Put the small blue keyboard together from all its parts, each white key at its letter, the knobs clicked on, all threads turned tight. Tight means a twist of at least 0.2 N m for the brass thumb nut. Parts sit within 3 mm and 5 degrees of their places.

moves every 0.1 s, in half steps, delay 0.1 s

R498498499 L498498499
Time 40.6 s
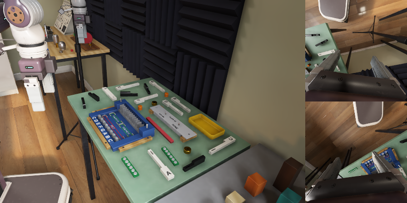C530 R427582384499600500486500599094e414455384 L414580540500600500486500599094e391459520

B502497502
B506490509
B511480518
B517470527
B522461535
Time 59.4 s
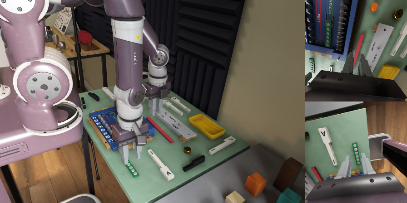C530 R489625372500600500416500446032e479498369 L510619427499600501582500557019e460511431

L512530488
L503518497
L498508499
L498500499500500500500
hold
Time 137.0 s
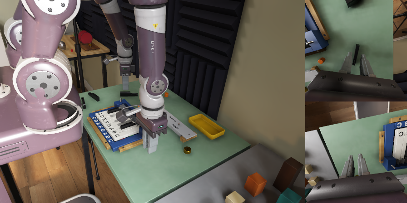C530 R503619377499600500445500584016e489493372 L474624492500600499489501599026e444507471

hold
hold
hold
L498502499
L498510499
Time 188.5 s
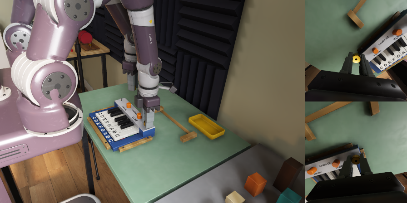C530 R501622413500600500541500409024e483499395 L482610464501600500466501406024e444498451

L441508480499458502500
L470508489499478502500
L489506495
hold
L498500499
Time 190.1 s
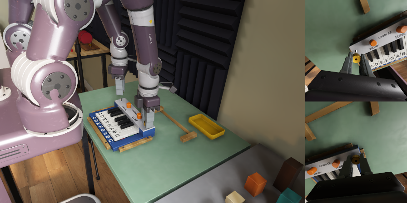C530 R501622413501600500541500409024e483499395 L472614460500600500492500400024e439495449

L500526500
L500518500
L498510499
L498508499
L498504499
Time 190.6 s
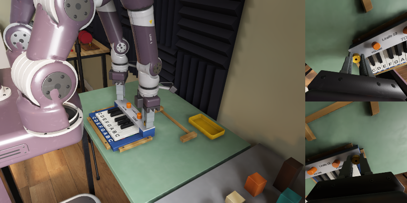C530 R501622413501600500541500409024e483499395 L472620460500600500492500400024e443500451

L498502499
hold
hold
hold
R498502499 L499502497
R498506499 L499506497
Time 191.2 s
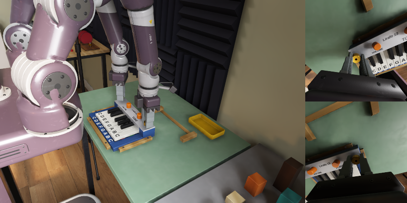C530 R501622413501600500541500409024e483499395 L472621460500600500492500400024e444500451

R498508499 L498508499
R498506499500506500500 L498506499500504500500
R498504499502528501500 L498504499500528500500
R498504499502556501500 L500502500500556500500
R498504499500584500500 L500502500500582500500
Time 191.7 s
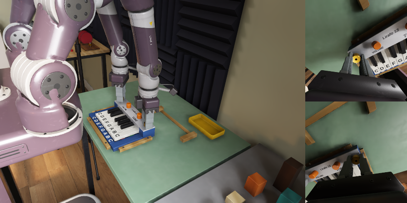C530 R501623413500600500528500404023e484500395 L472622460500600500477500403024e445502451

R498504499500602500500 L500502500500602500500
R498504499500610500500 L500502500500612500500
R498504499500612500500 L500502500500614500500
R498504499500614500500 L500502500500614500500
R498504499502614501500 L500502500500614500500
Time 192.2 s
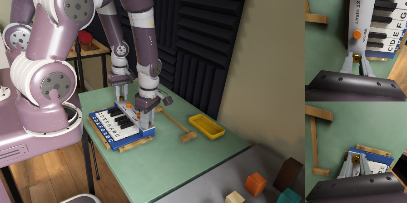C530 R501623413500600499438500422023e484501395 L472622460500600500408500462024e445502451

R498504499502614501500 L500502500500614500500
R498504499500614500500 L500502500500612500500
R498504499500614500500 L500502500500614500500
R498504499502612501500 L500502500500612500500
R498504499502614501500 L500502500500612500500
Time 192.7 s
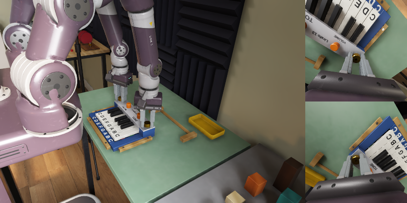C530 R501623413500600499401500514023e484501395 L472622460500600500420500560024e445502451

R498504499500614500500 L500502500500614500500
R498504499500612500500 L500502500500614500500
R498504499502614501500 L502502501500614500500
R498504499502614501500 L502502501500614500500
R498504499500614500500 L501502498500614500500
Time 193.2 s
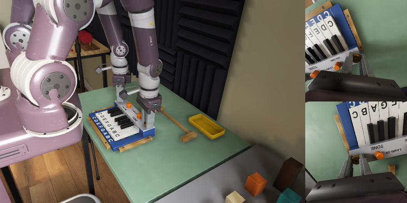C530 R501624413499600500462500593023e484501395 L472622460500600500512500599024e445502451

R498504499500614500500 L501502498500614500500
R498504499502614501500 L501502498500614500500
R498504499502614501500 L501502498500614500500
R498504499500614500500 L501500498500614500500
R498504499500614500500 L501500498500614500500
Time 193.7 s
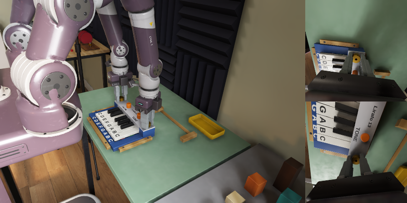C530 R501624413499600500561500579023e484501395 L472623460500600500592500540024e445502451

R498504499502614501500 L501500498500614500500
R498504499502614501500 L501500498500614500500
R498504499500610500500 L501500498500610500500
R498504499500596500500 L501500498500594500500
R498504499501574498500 L499500497500574500500
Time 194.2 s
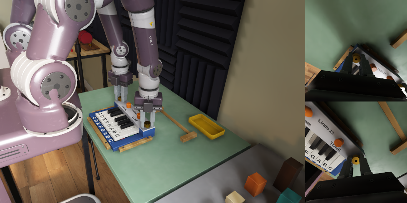C530 R501624413500600500600500490023e484501395 L472623460500600500582500443024e445502451

R498504499500542500500 L499500497500542500500
R498504499500516500500 L499500497500516500500
hold
hold
R498504499500500500513 L499500497500500500513
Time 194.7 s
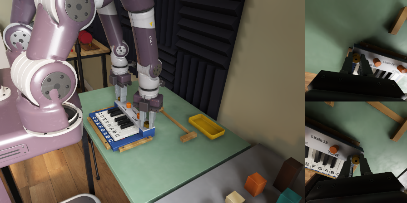C530 R501624413500600500594500465023e484500395 L472623460500600500565500424024e445502451

hold
L500500500
hold
R498498499501496498500 L498498499500496500500
R498498499501474498500 L498498499500472500500
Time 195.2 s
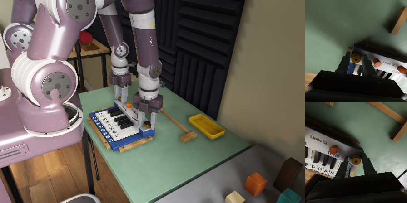C530 R501624413500600500594500465036e484501396 L472623460500600500565500424037e445502451

R498498499500444500500 L498498499500444500500
R498498499500416500500 L500500500500416500500
R498498499500398500500 L500500500500398500500
R498500499500390500500 L498498499500390500500
R498500499500388500500 L498498499500388500500
